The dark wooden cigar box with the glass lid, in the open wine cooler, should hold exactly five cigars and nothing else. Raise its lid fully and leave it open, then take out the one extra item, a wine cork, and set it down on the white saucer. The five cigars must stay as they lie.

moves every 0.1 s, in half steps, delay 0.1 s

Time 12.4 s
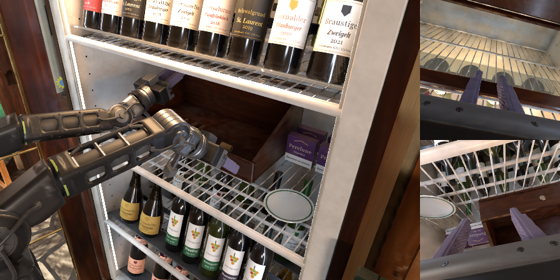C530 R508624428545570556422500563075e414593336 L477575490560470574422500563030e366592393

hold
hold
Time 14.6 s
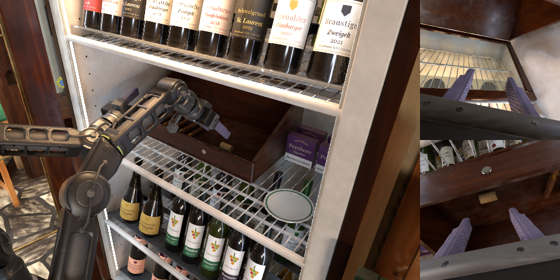C530 R506627480548572551427500568072e431611381 L448596488541483590409500542060e345591390

hold
hold
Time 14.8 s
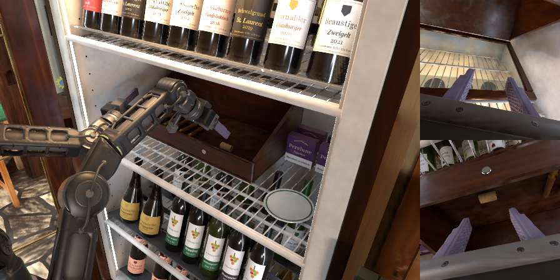C530 R506627480548572551427500568072e430611380 L448596488541483590409500542060e345591390

R501498499 L500498497
L502496496
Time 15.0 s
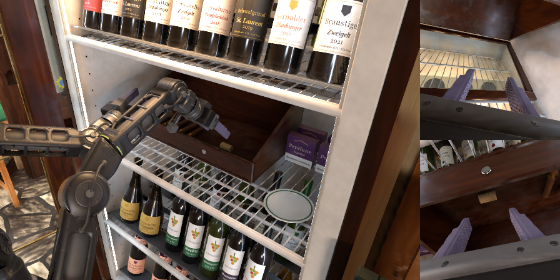C530 R506627480548572551427500568072e430611380 L448596488541484590409500542060e345591390

hold
hold
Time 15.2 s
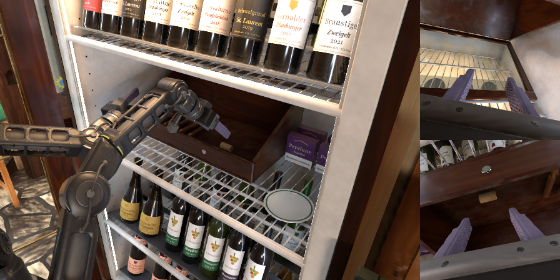C530 R506627480548572551427500568072e431611380 L448596488541484590409500542060e346591390

hold
R511518506500496500500
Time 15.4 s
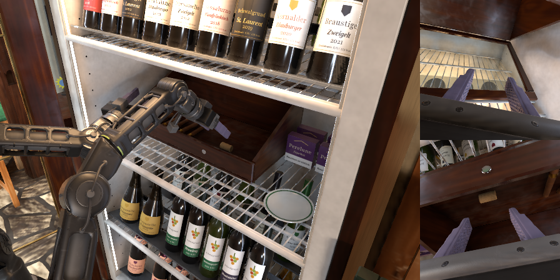C530 R506627480548571551427500568072e431611380 L448596488541484590409500542060e346591390

R521538516499494501500
R528552524499494501500
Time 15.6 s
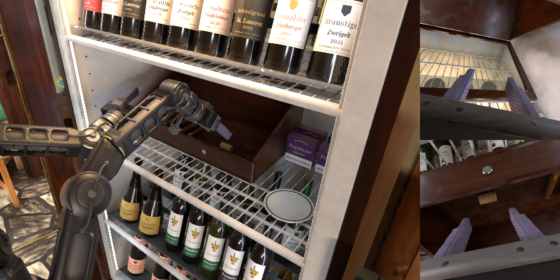C530 R508630481547572551426500567072e431612381 L448596488541483590409500542060e346591390

R527556526500492500500
R522552523
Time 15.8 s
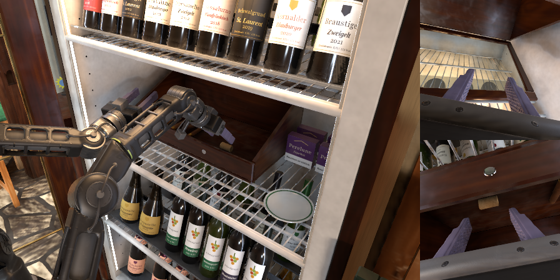C530 R511636485545572552424501565072e434614383 L448596488541484590409500542060e346591390

R515542516 L499498496
R511534512501498501500
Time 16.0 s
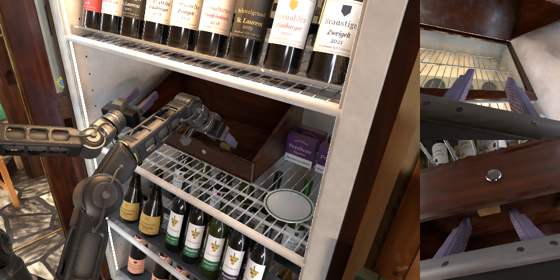C530 R514642487544572553423501564072e436616384 L448596488541484590409500542060e346591390

R508528509
R506516503
